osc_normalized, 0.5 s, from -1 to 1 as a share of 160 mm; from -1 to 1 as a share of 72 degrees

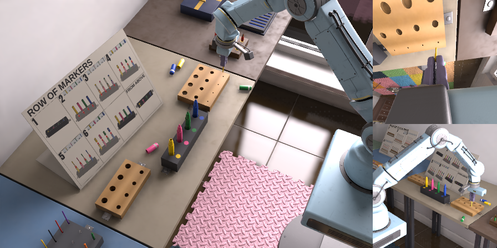R 608 -203 105, 1 0 -100, 3 -100 0, 3. Base. Camera 219 863 1207, 27 -55 -79, -89 -45 0

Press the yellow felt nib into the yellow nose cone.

[-0.001, 0.591, 0.417, 0.005, -0.001, 0.127, 1.00, 0.000, 0.000, 0.000]
